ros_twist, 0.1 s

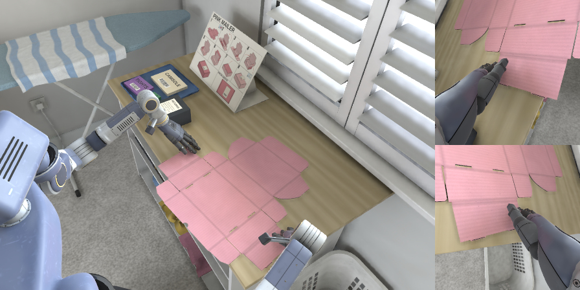R 606 -229 775, -15 -23 -96, 56 78 -27, 31, tips 55 104 74, 25 142 99, 3 157 98, -18 144 97, -40 123 85. L 506 376 773, -22 15 -96, -81 53 27, 31, tips 56 -104 74, 25 -143 97, 3 -157 97, -18 -145 97, -39 -119 90. Base. Camera 181 -528 1773, 36 59 -72, 85 -52 -1

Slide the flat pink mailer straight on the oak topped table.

right_twist: {linear: {x: -0.240, y: -0.012, z: 0.007}, angular: {x: -0.05, y: 0.01, z: -0.35}}
right_gripper: {position: 0.028}
right_thumb: {thumb_x: 0.000, thumb_y: 0.000, thumb_z: 0.000}
right_index: {index_x: 0.000, index_y: 0.003, index_z: -0.014}
right_middle: {middle_x: 0.000, middle_y: 0.000, middle_z: 0.000}
right_ring: {ring_x: 0.000, ring_y: 0.000, ring_z: 0.000}
right_little: {little_x: 0.000, little_y: 0.000, little_z: 0.000}
left_twist: {linear: {x: -0.046, y: 0.020, z: 0.006}, angular: {x: 0.08, y: 0.03, z: -0.39}}
left_gripper: {position: 0.028}
left_thumb: {thumb_x: 0.000, thumb_y: 0.000, thumb_z: 0.000}
left_index: {index_x: 0.010, index_y: -0.005, index_z: 0.004}
left_middle: {middle_x: 0.000, middle_y: 0.000, middle_z: 0.000}
left_ring: {ring_x: 0.000, ring_y: 0.000, ring_z: 0.000}
left_little: {little_x: 0.000, little_y: 0.000, little_z: 0.000}
cmd_vel: {linear: {x: 0.000, y: 0.000}, angular: {z: 0.00}}
